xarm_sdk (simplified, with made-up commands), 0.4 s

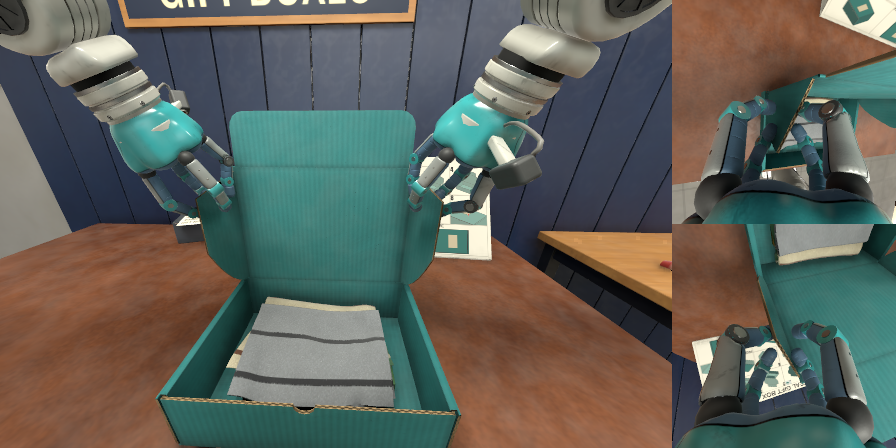R 463 -124 249, 45 24 -86, 67 54 50, 27, tips 0 -19 122, 21 0 123, 0 21 123, -21 0 123. L 477 172 244, 43 -26 -87, 65 -58 49, 26, tips 0 20 123, 21 0 123, 0 -19 123, -20 0 123. Base. Head 0 22. Camera 169 0 331, 93 0 -37, 0 -100 0
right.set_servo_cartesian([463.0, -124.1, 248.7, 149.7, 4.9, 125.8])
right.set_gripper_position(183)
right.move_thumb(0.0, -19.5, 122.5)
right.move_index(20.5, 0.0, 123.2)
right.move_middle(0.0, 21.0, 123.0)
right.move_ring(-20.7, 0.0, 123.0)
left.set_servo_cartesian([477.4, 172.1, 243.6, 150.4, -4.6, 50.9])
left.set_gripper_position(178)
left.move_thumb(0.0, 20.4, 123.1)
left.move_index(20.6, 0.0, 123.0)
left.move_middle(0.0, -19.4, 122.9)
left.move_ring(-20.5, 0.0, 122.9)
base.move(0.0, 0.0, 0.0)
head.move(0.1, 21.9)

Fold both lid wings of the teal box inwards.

right.set_servo_cartesian([463.4, -115.9, 249.1, 149.3, 3.9, 114.9])
right.move_thumb(0.0, -19.1, 122.3)
right.move_index(20.8, 0.0, 123.4)
right.move_middle(0.0, 20.4, 123.5)
right.move_ring(-20.3, 0.0, 123.1)
left.set_servo_cartesian([477.8, 162.9, 244.1, 149.9, -3.8, 61.6])
left.set_gripper_position(153)
left.move_thumb(0.0, 20.6, 122.8)
left.move_index(21.0, 0.0, 123.1)
left.move_middle(0.0, -16.2, 121.4)
left.move_ring(-20.8, 0.0, 123.0)
